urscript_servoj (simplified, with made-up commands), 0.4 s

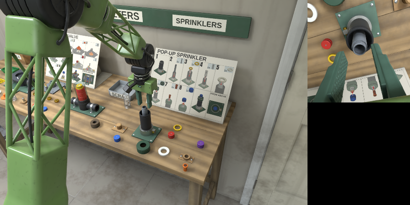R joints -6 20 115 0 45 6, 699 65 163, 0 0 -100, 0 100 0, 38. Torso joints 547. Base. Camera 23 -413 799, 67 43 -60, 50 -86 -6
servoj([-0.1013, 0.3572, 2.0020, -0.0005, 0.7798, 0.1008])
rq_move(162)
set_torso([0.547])
set_base([0.000, 0.000, 0.0000])

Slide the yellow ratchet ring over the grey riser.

servoj([-0.0092, 0.4007, 1.9099, -0.0003, 0.8282, 0.0088])
rq_move(115)
set_base([0.000, 0.000, -0.0002])
